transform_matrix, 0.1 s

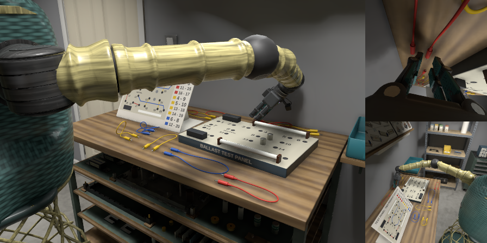R 987 -196 46, -8 62 -78, -99 -12 0, 26. Base. Camera -119 -817 441, 67 67 -33, 70 -71 -2
matrix: 0.098 -0.992 -0.075 0.987 -0.778 -0.123 0.615 -0.196 -0.620 -0.002 -0.785 0.046; gripper: 0.026
base: 0.000 0.000 0.000

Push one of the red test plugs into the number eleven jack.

matrix: 0.098 -0.992 -0.074 0.987 -0.780 -0.123 0.614 -0.197 -0.618 -0.003 -0.786 0.034
